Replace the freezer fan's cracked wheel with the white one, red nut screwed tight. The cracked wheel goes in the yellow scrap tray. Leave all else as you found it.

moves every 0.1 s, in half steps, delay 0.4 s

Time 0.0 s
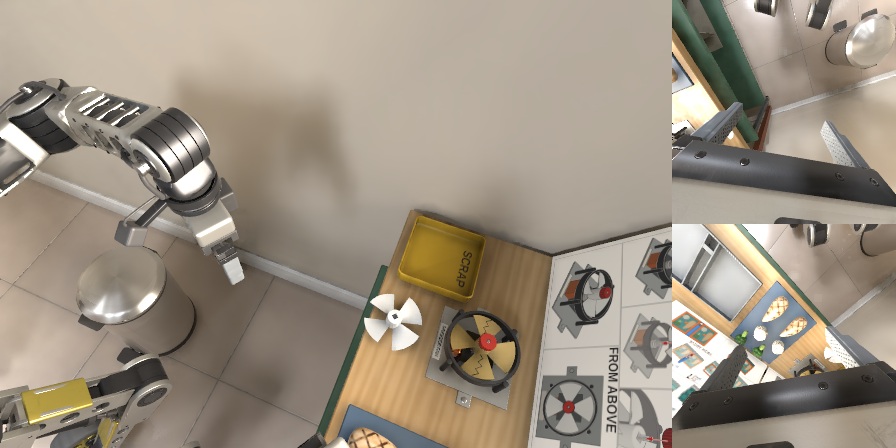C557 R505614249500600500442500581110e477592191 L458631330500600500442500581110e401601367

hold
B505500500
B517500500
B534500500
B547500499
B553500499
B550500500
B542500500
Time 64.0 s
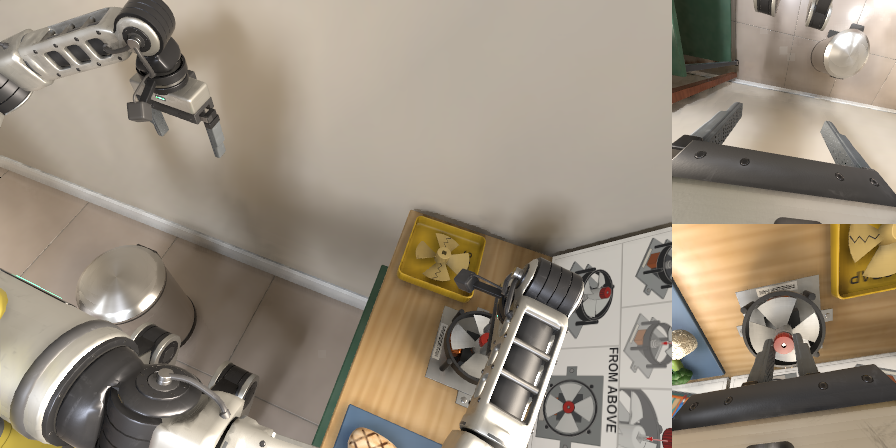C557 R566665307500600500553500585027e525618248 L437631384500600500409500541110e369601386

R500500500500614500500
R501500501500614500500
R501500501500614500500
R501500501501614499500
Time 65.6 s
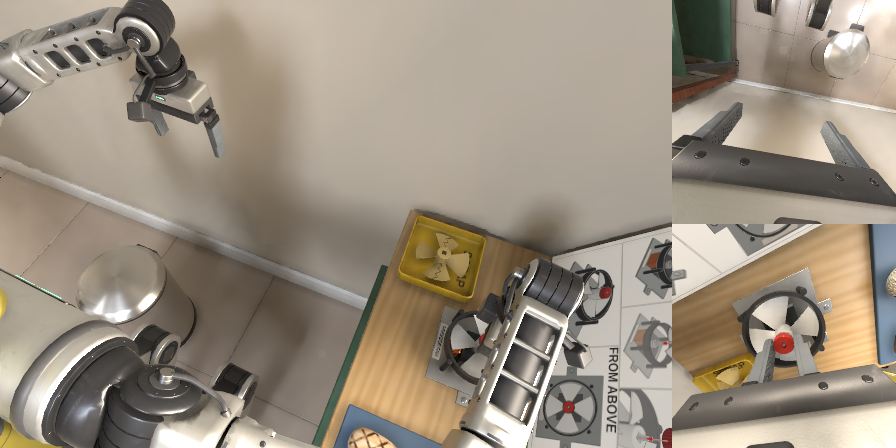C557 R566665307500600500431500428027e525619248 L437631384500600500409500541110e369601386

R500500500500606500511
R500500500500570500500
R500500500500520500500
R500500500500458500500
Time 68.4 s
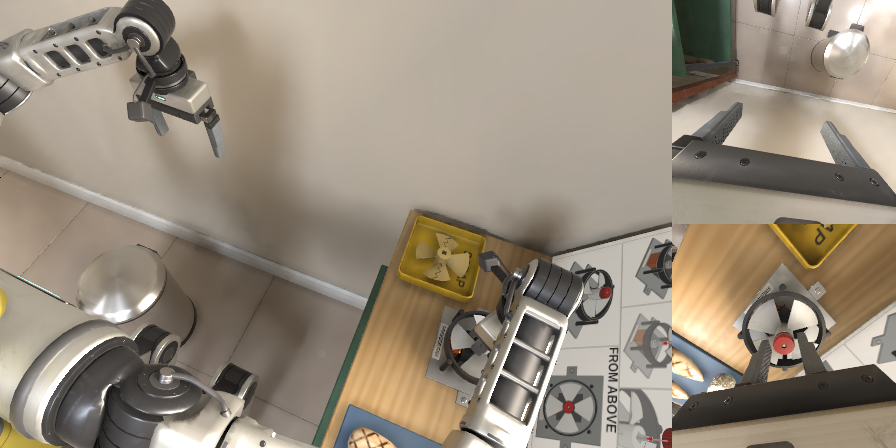C557 R566665307500600500561500580038e525618248 L437631384500600500409500541110e369601386

R500500500500384500500
R500500500500384500500
R500500500500394500500
R500500500500434500500
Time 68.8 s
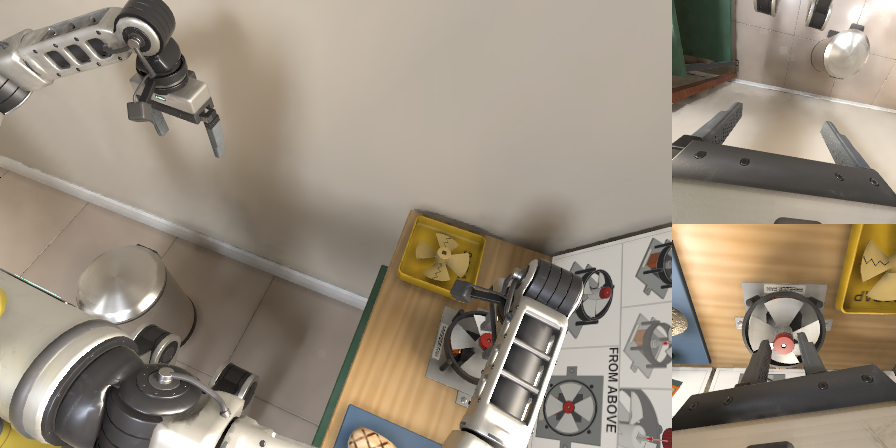C557 R566665307500600500492500600038e525618248 L437631384500600500409500541110e369601386

R500500500500474500500
hold
hold
R500500500500500500463
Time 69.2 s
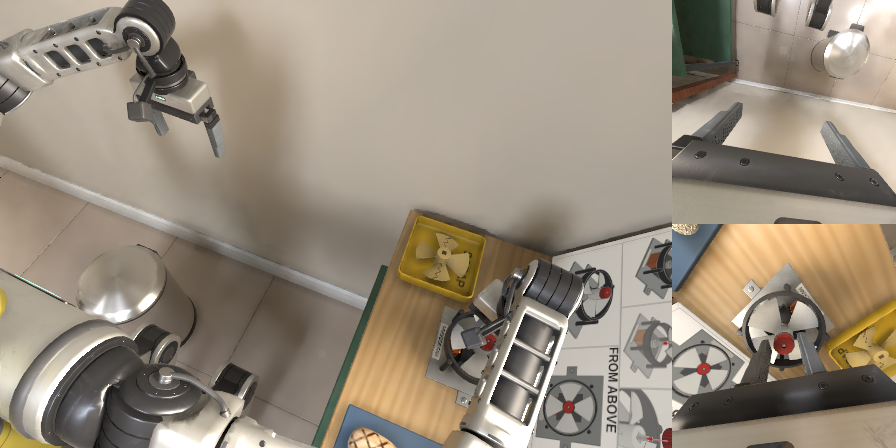C557 R566665307500600500428500570038e525618248 L437631384500600500409500541110e369601386

R500500500500506500500
R500500500500546500500
R500500500500588500500
R500500500500610500500
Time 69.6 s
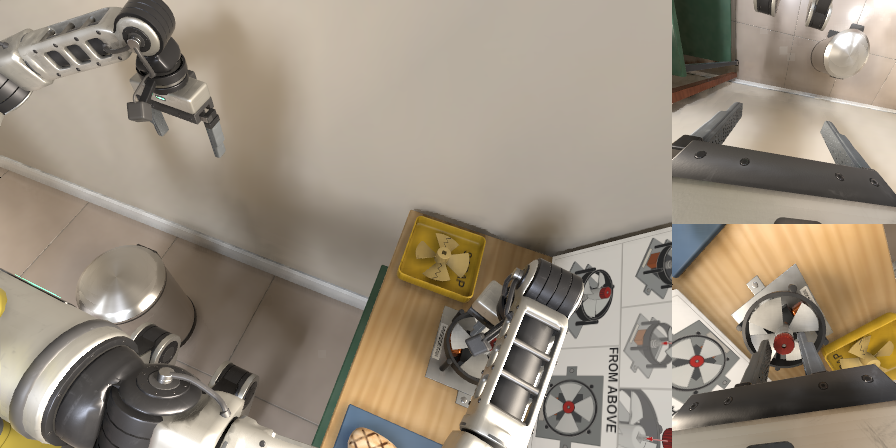C557 R566665307500600500428500569027e525618248 L437631384500600500409500541110e369601386

R500500500500614500500
R500500500500614500500
R500500500500614500500
R500500500500614500500
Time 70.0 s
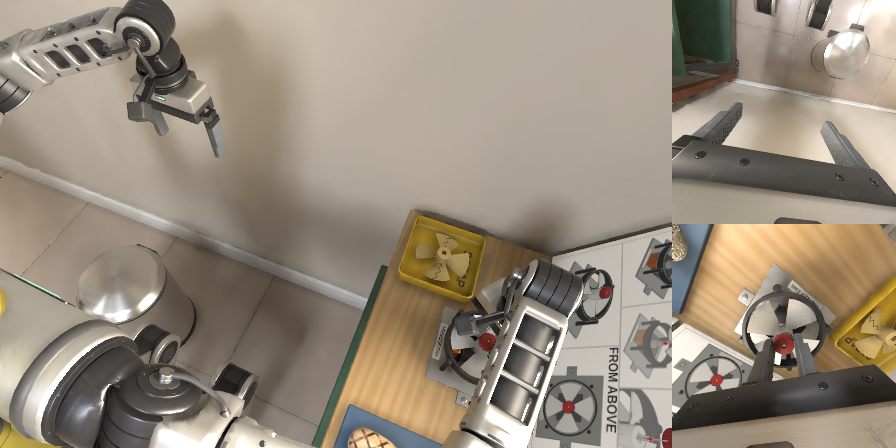C557 R566665307500600500472500596027e525618248 L437631384500600500409500541110e369601386

R500500500500616500500
R500500500500616500500
R500500500500614500500
R500500500500614500500
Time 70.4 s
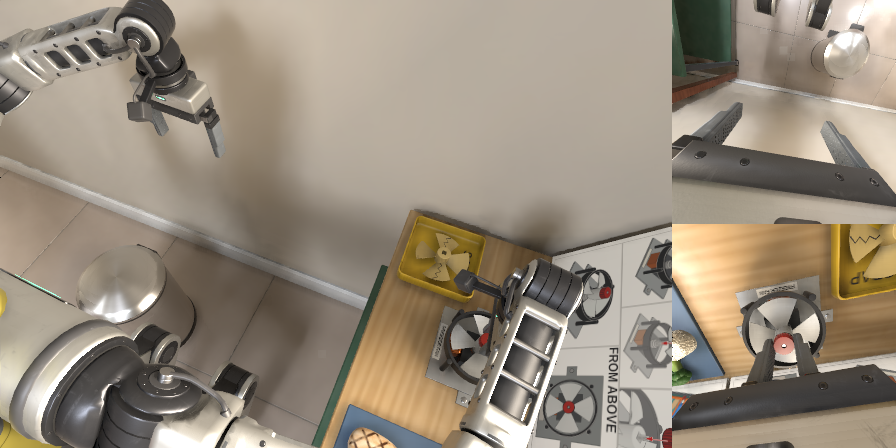C557 R566665307500600500553500585027e525618248 L437631384500600500409500541110e369601386

R500500500500614500500
R500500500500614500500
R500500500500614500500
R500500500500614500500
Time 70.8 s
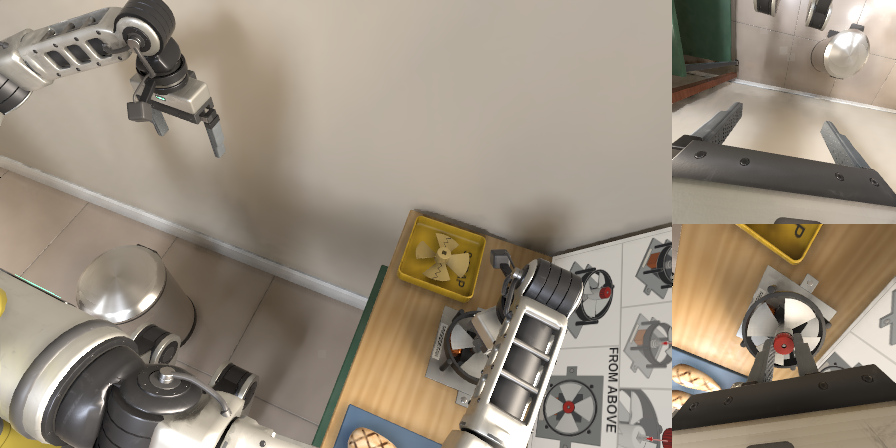C557 R566665307500600500598500518027e525618248 L437631384500600500409500541110e369601386

R500500500500616500500
R500500500500616500500
R500500500500614500500
R500500500500614500500
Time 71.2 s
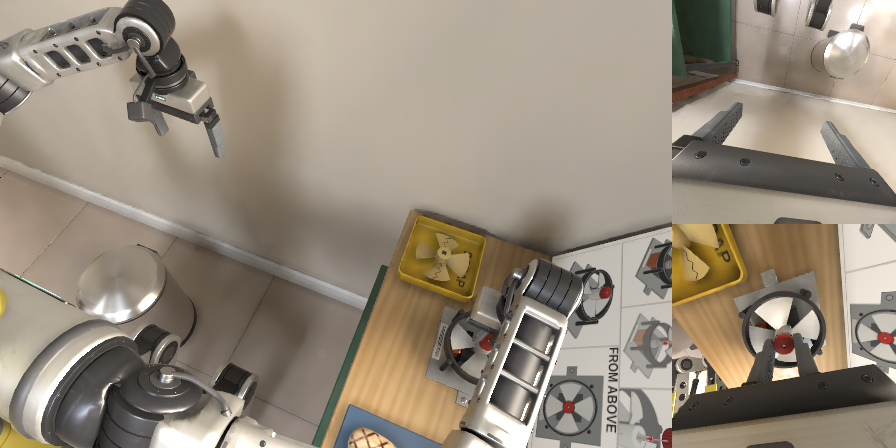C557 R566665307500600500579500439027e525618248 L437631384500600500409500541110e369601386

R500500500500614500500
R500500500500614500500
R500500500500614500500
R500500500500614500500
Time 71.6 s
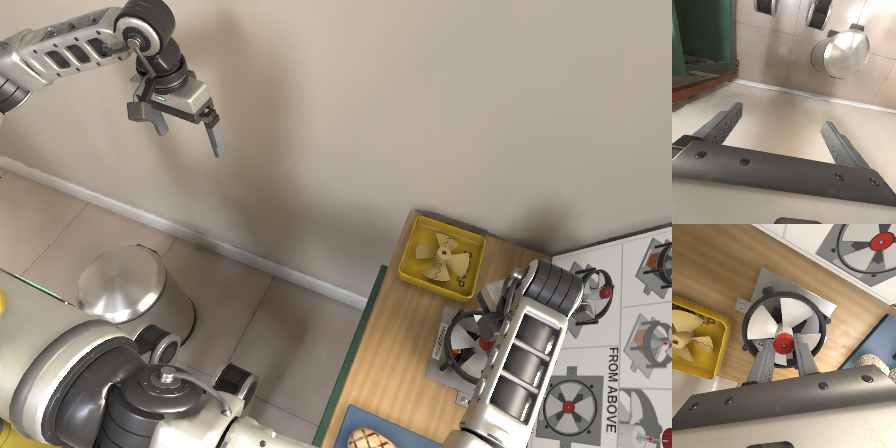C557 R566666307500600500507500400027e525618248 L437631384500600500409500541110e369601386

R500500500500614500500
R500500500500616500500
R500500500500616500500
R500500500500614500500
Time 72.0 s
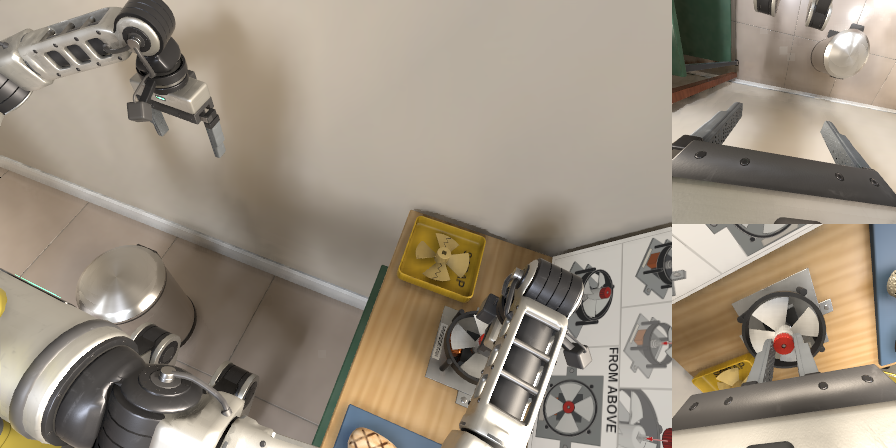C557 R566666307500600500431500428027e525618248 L437631384500600500409500541110e369601386

R500500500500606500510
R500500500500568500500
R500500500500520500500
R500500500500460500500
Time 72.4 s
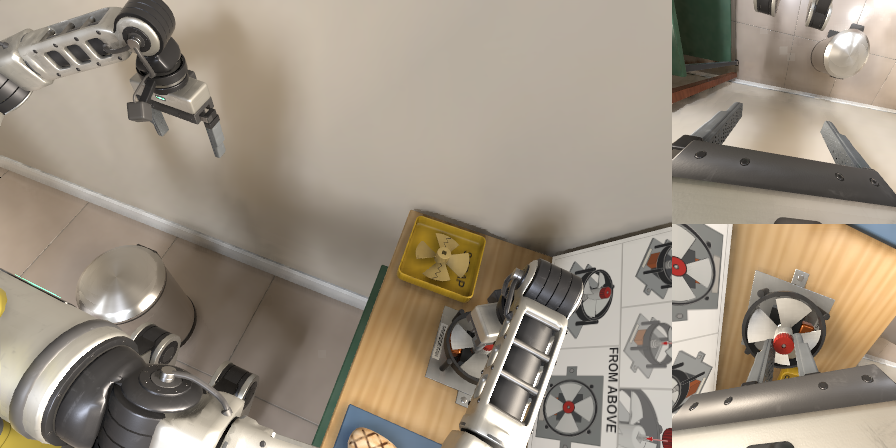C557 R566666307500600500400500503027e525618248 L437631384500600500409500541110e369601386

R500500500500412500500
R500500500500390500500
R500500500500386500500
R500500500500386500500
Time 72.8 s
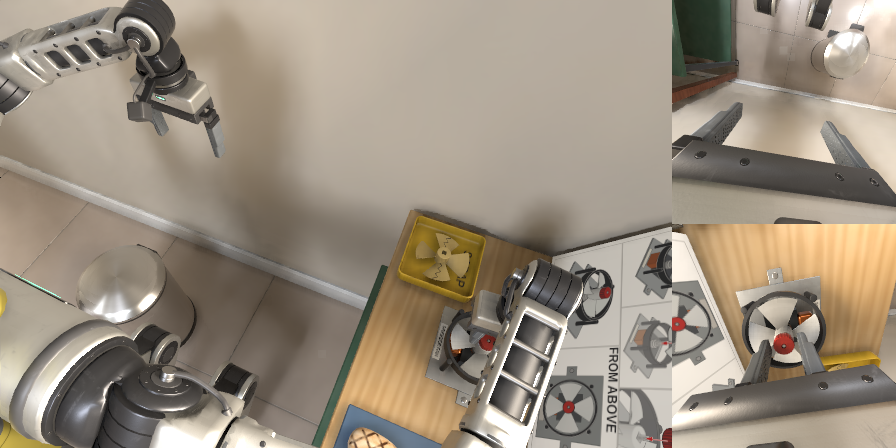C557 R566666307500600500402500521037e525618248 L437631384500600500409500541110e369601386

R500500500500386500500
R500500500500386500500
R500500500500384500500
R500500500500384500500
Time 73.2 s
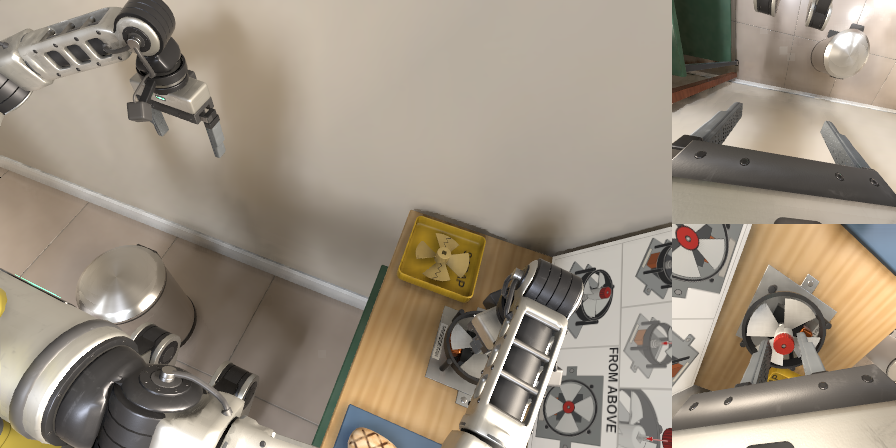C557 R566666307500600500418500443037e525619248 L437631384500600500409500541110e369601386

R500500500500386500500
R500500500500386500500
R500500500500386500500
R500500500500386500500
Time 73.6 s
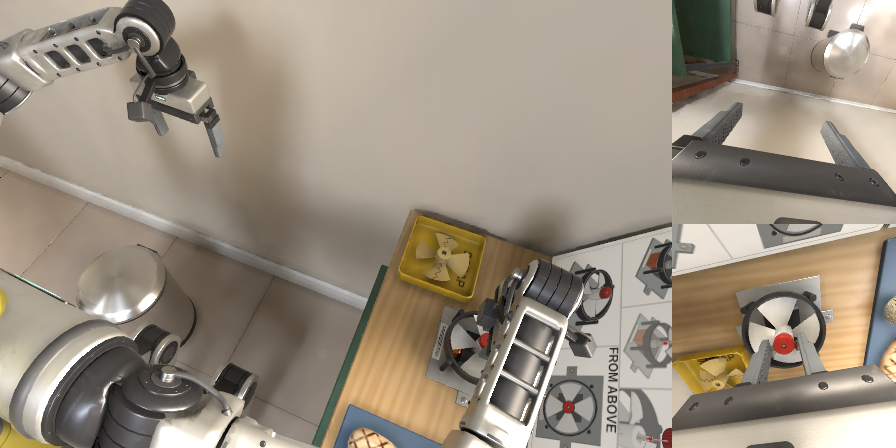C557 R566666307500600500488500401037e525619248 L437631384500600500409500541110e369601386

R500500500500386500500
R500500500500386500500
R500500500500386500500
R500500500501386501500
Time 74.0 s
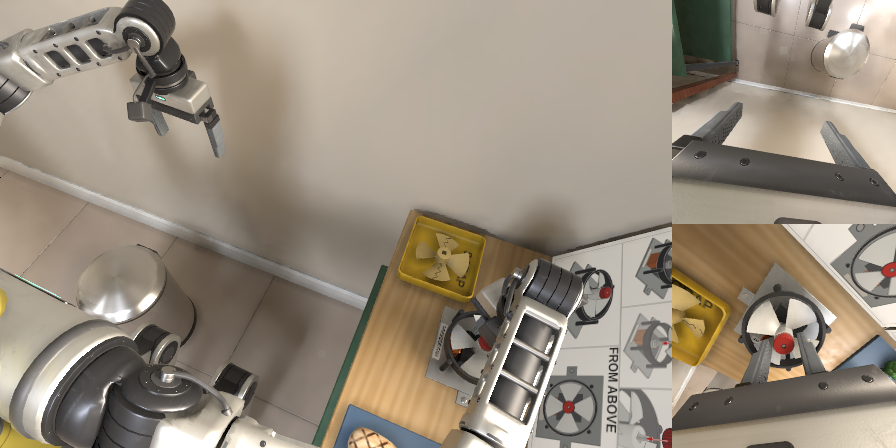C557 R566666307500600500565500424037e525619248 L437631384500600500409500541110e369601386

R500500500501386501500
R500500500500386500500
R500500500500386500500
R500500500500386500500
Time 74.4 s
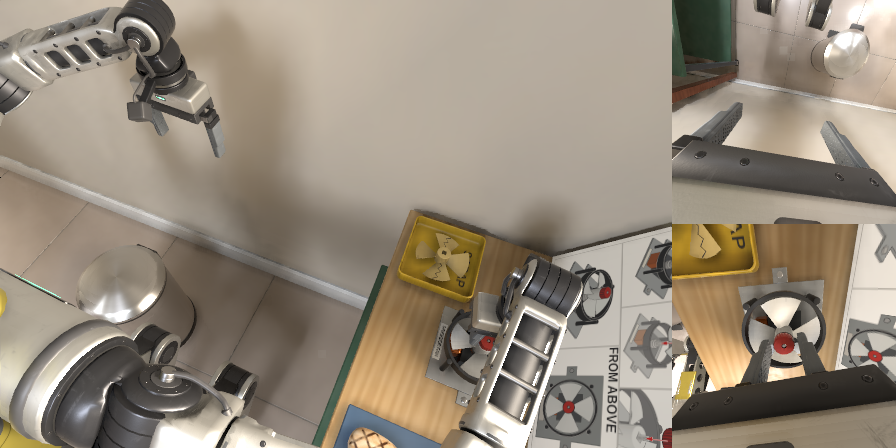C557 R566666307500600500600500498037e525619248 L437631384500600500409500541110e369601386

R500500500500386500500
R500500500500386500500
R500500500500386500500
R500500500500384500500
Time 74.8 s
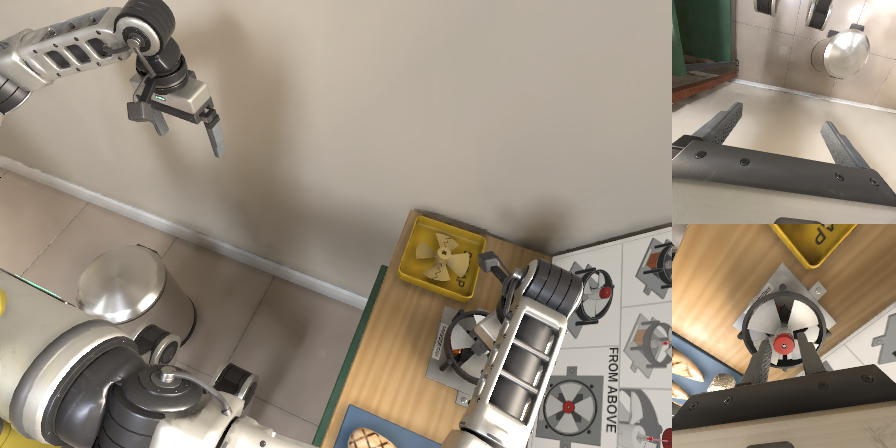C557 R566666307500600500561500580037e525619248 L437631384500600500409500541110e369601386

R500500500500384500500
R500500500500386500500
R500500500500394500500
R500500500500432500500
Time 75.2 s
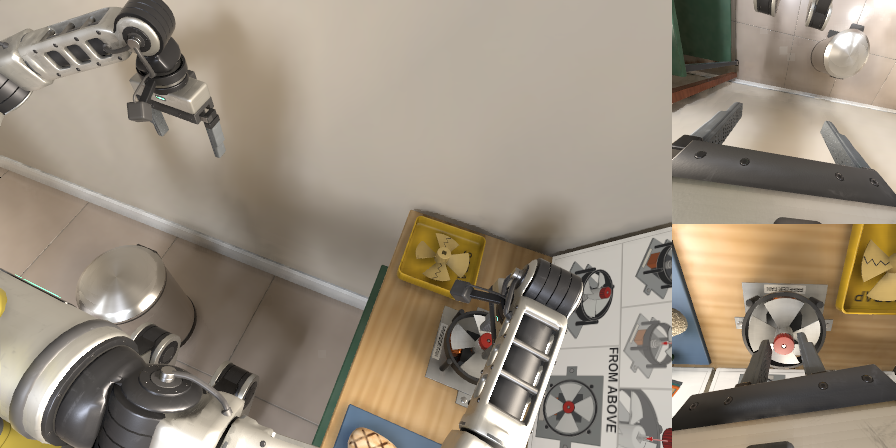C557 R566666307500600500491500600037e525618248 L437631384500600500409500541110e369601386

hold
R500500500500496500500
hold
hold
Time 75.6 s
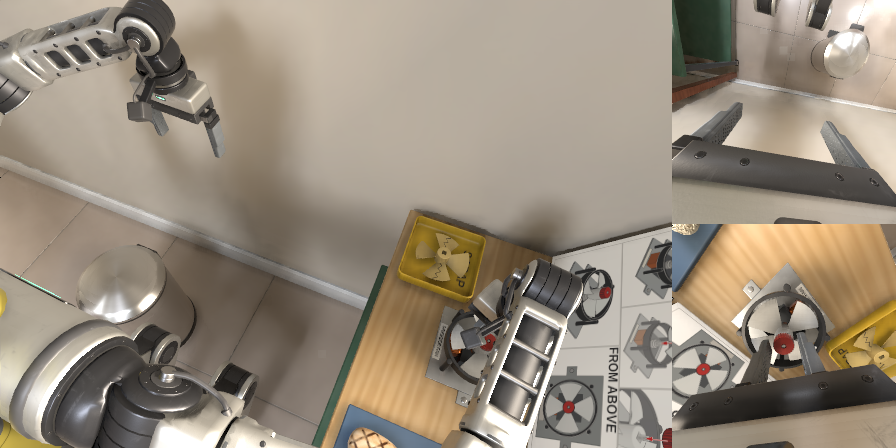C557 R566666307500600500429500570037e525618248 L437631384500600500409500541110e369601386

R500500500500500500463
R500500500500506500500
R500500500500546500500
R500500500500588500500
R500500500500610500500
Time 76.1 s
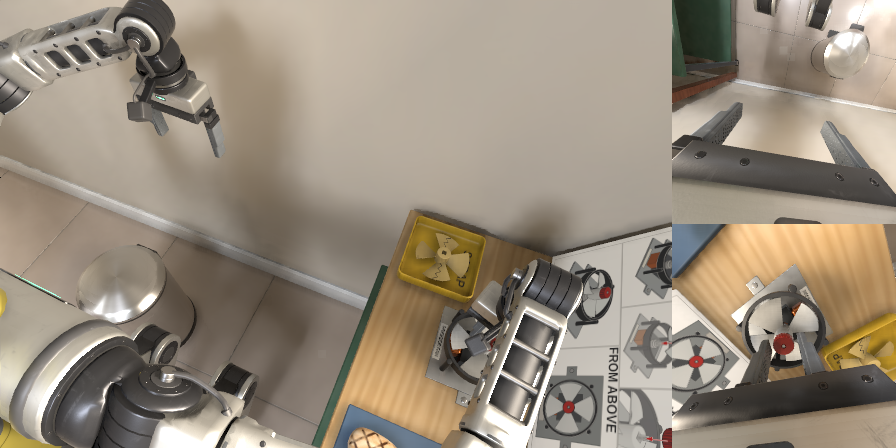C557 R566666307500600500428500569032e525618248 L437631384500600500409500541110e369601386

R500500500500614500500
R500500500500614500500
R500500500500614500500
R500500500500614500500
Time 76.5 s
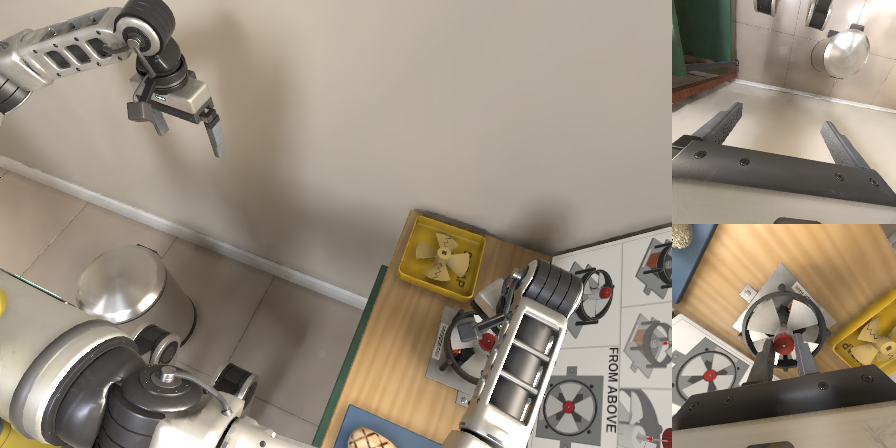C557 R566666307500600500472500596027e525618248 L437631384500600500409500541110e369601386

R500500500500614500500
R500500500500616500500
R500500500500616500500
R500500500500614500500
